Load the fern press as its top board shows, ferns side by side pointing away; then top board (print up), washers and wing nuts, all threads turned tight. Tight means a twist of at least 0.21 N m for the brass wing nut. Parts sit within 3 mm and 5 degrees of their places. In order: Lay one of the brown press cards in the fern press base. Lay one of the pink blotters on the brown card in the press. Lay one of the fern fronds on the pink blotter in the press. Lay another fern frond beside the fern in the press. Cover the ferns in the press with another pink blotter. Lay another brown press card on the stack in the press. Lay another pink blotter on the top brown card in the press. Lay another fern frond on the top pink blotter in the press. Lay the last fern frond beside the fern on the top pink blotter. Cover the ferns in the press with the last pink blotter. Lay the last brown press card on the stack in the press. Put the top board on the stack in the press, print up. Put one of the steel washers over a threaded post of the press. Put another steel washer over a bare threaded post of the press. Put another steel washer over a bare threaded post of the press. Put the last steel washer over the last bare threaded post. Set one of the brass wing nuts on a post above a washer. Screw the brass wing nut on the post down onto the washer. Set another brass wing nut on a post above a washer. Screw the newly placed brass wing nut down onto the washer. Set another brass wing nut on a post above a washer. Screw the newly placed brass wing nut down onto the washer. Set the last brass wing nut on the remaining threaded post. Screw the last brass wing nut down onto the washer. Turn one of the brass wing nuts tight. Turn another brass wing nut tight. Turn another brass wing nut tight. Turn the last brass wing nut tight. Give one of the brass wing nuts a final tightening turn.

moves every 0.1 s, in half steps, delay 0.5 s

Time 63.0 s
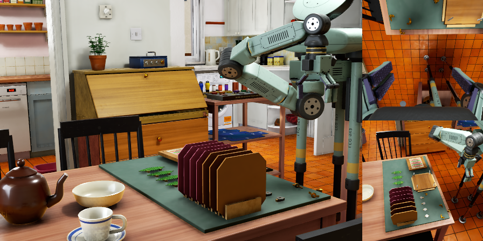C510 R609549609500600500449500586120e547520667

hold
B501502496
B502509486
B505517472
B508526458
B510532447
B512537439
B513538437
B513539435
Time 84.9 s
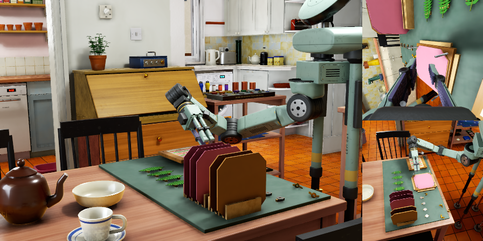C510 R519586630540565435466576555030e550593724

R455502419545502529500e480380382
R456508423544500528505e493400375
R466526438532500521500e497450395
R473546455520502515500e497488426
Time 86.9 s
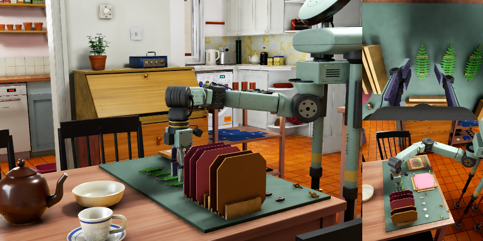C510 R498604589500600500447500585053e530552673

hold
hold
hold
hold
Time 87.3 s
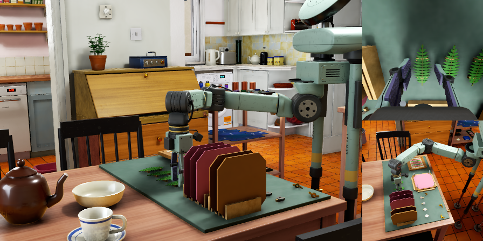C510 R498607589500600500447500585053e529554674

hold
R507472503
R516446508
R533434519
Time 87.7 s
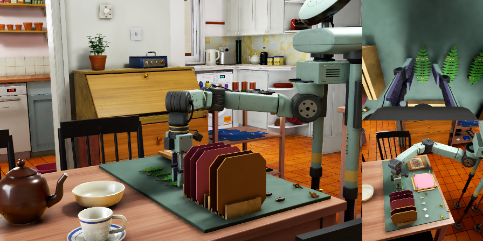C510 R498608589500600500447500585042e529554674

R549442532
R570454544
R590462554
R600474559
R602480562
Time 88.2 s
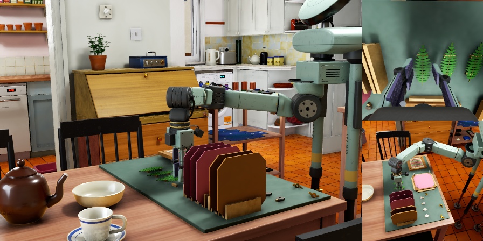C510 R499602590500600500447500585042e530551674

R601490561
R601496561
R588508553
R566520542
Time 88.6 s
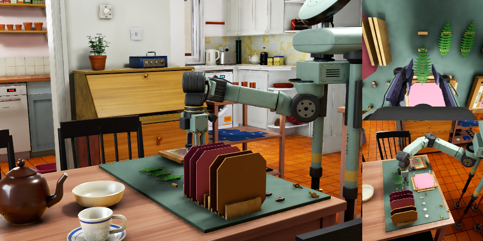C510 R513592598499600500447500585042e531546685

R542532525500502497500
R528536515
R513526508
R504510502
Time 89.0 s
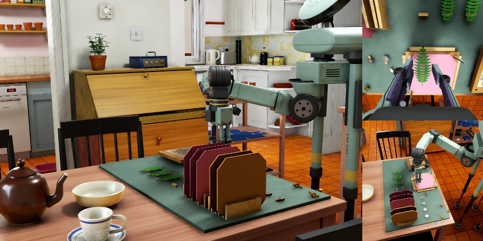C510 R533589610499600500447500585042e535543700

hold
hold
R500512500500498500500
R499526498
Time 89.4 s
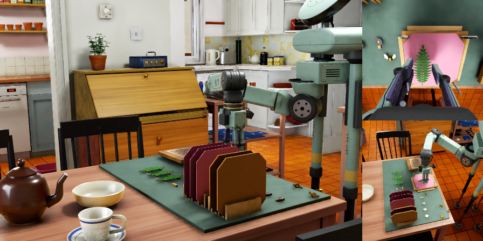C510 R543595617499600500448500585042e537546706

R499530498500498500500
R500522500
R500516500
R500512500500500500509
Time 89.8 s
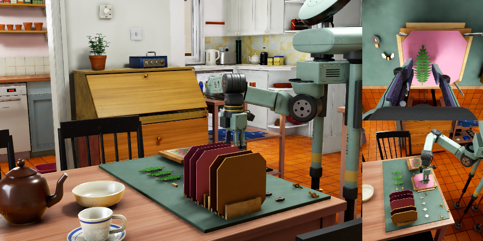C510 R544596617500600500448500585042e537547706

hold
hold
hold
hold
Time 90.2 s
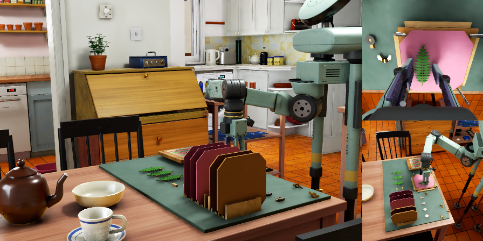C510 R544601617500600500447500585042e536549707

hold
R500484500
R497470500
R477468494
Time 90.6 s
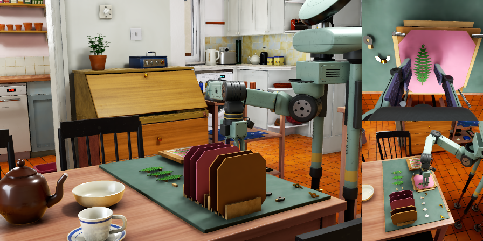C510 R544602617500600500447500585051e536550707

R450478488
R419488479
R396498473
R382502471
R379504470
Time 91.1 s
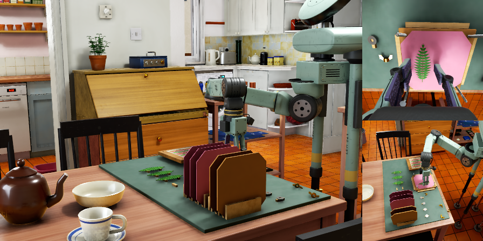C510 R543598617500600500447500585051e536548706

R382502471
R378502469500502503503
R378502469
R387502472
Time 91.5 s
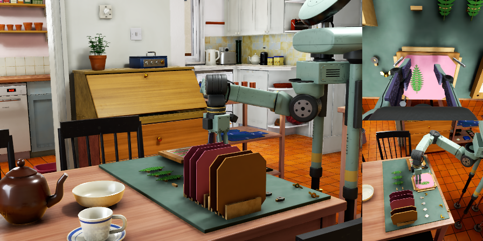C510 R526596612501600500447500585051e535548702

R427500483
R469500495
hold
hold
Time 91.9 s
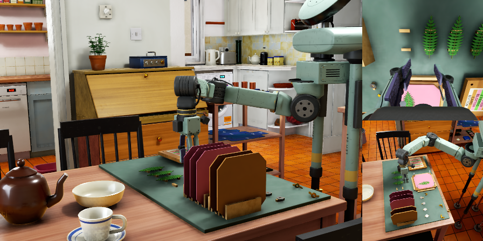C510 R502597606501600500447500585054e532549692

hold
hold
R502518499
R502536499
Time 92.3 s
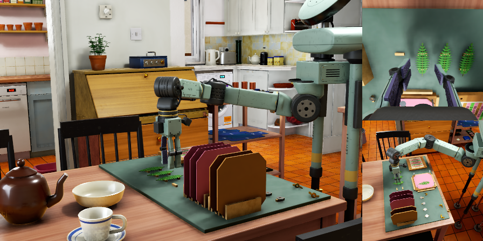C510 R489597603500600500448500585054e530549682

R500544500
R500536500
R500530500
R500524500
R500514500
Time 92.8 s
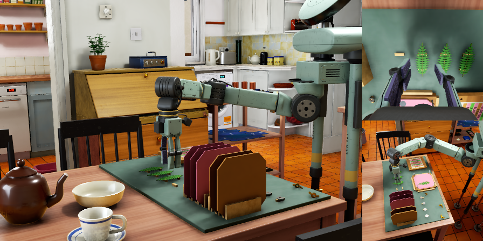C510 R489598603500600500448500585054e530549683

hold
hold
R500500500500500500487
hold
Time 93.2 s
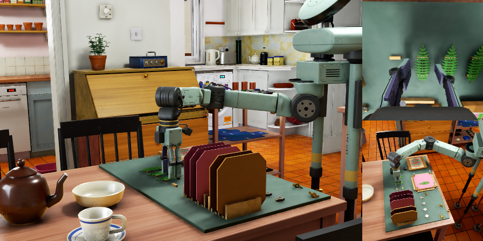C510 R490606603500600500447500585054e530553683

hold
hold
hold
hold
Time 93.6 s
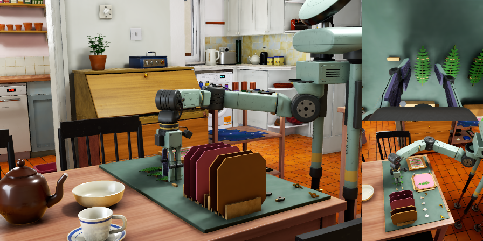C510 R490608603500600500448500585054e530554683

R506472505
R517444510
R533432519
R550442529
R572454543
